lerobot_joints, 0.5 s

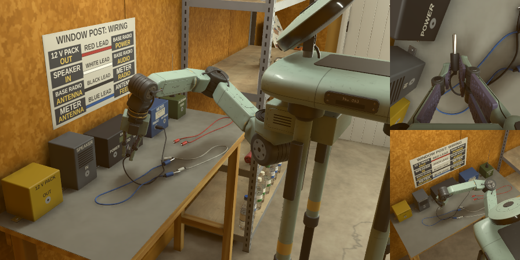R joints 29 109 -73 114 -82 96 142, 641 225 939, 27 1 -96, -78 -58 -23, 13. Torso joints 576. Base. Camera -191 1105 1531, 50 -77 -39, -83 -55 3
{"j1.pos": 28.9, "j2.pos": 108.6, "j3.pos": -73.2, "j4.pos": 114.1, "j5.pos": -81.9, "j6.pos": 95.7, "j7.pos": 142.3, "grip.pos": 11, "t1.pos": 575.7, "forward.pos": 0.0, "left.pos": 0.0, "turn_left.pos": 0.0}

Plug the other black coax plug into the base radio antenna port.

{"j1.pos": 48.7, "j2.pos": 106.1, "j3.pos": -66.0, "j4.pos": 131.6, "j5.pos": -94.5, "j6.pos": 89.3, "j7.pos": 113.6, "grip.pos": 0, "t1.pos": 575.2, "forward.pos": 0.0, "left.pos": 0.0, "turn_left.pos": 0.0}
